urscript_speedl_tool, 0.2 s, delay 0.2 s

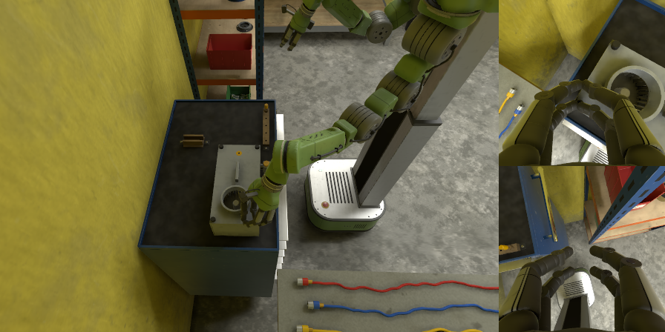R 135 744 1119, -40 91 9, 23 0 97, 24, tips 18 -20 147, 18 20 147, -18 20 146, -18 -20 147. L -23 795 344, -39 89 -24, -47 3 88, 0, tips 18 6 147, 18 -6 147, -18 -13 147, -18 0 142. Base. Camera 926, -3 83 55, 100 3 0

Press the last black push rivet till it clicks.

speedl(in_tool([0.001, -0.002, 0.001, 0.00, 0.00, 0.00]), a=5) # right
rq_move(208) # right
set_thumb([0.000, 0.000, 0.000]) # right
set_index([0.000, 0.000, 0.000]) # right
set_middle([0.000, 0.000, 0.000]) # right
set_ring([0.000, 0.000, 0.000]) # right
speedl(in_tool([0.037, -0.003, -0.071, 0.00, 0.00, 0.00]), a=5) # left
rq_move(255) # left
set_thumb([0.000, 0.000, 0.000]) # left
set_index([0.000, 0.000, 0.000]) # left
set_middle([0.000, 0.000, 0.000]) # left
set_ring([0.000, 0.000, 0.000]) # left
set_base([0.000, 0.000, 0.00])
